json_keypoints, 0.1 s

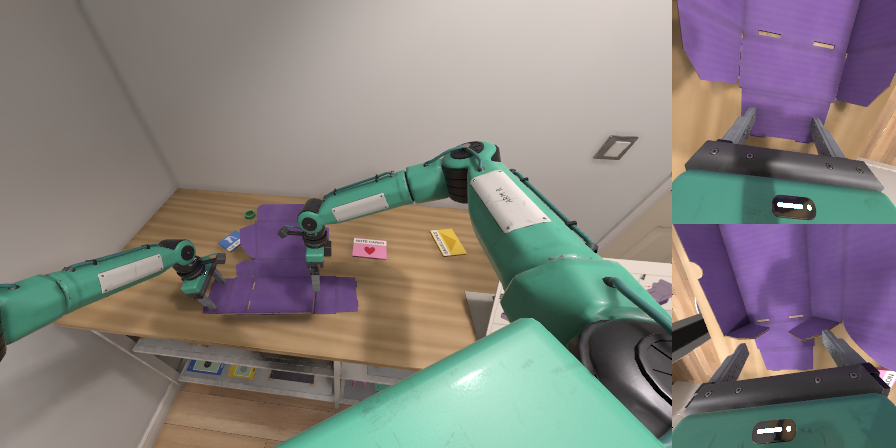R 565 -156 91, -15 6 -99, 92 -37 -16, 110. L 666 153 16, -8 -19 -98, -92 39 0, 80. Base. Head -23 45. Camera 123 -32 750, 66 -28 -70, -39 -92 0
{"right": {"points": [583.1, -163.3, 209.7, 505.9, -132.0, 101.7, 624.7, -179.7, 80.8]}, "left": {"points": [675.9, 174.9, 133.6, 620.3, 172.0, 16.1, 712.5, 133.0, 16.1]}, "base": [0.0, 0.0, 0.000], "head": [-0.400, 0.781]}

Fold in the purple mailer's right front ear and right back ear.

{"right": {"points": [574.1, -158.0, 200.4, 497.0, -126.7, 92.4, 615.8, -174.5, 71.6]}, "left": {"points": [674.4, 174.4, 109.7, 618.5, 170.3, -7.6, 711.2, 132.3, -7.7]}, "base": [0.0, 0.1, 0.000], "head": [-0.398, 0.781]}
